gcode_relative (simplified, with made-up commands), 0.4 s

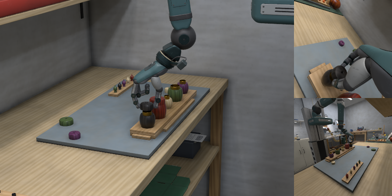R 453 170 109, 0 0 -100, 93 37 0, 23, tips 15 20 124, 15 72 125, 6 45 63. Base. Camera -90 1494 623, 36 -88 -33, -93 -37 -2

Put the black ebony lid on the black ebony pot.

G91 G1 X-0.4 Y0.0 Z-12.0 A0.0 B0.0 C0.0 S7.6
